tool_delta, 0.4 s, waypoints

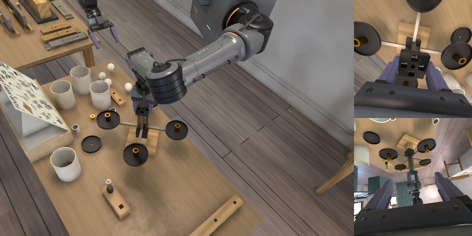R -246 755 1045, 49 62 -61, 79 0 62, 94. L -47 876 747, 0 100 -1, -100 0 10, 58. Base. Camera 1145, 10 77 63, 99 -12 0

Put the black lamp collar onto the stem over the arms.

L500499525501499500490 B500500500
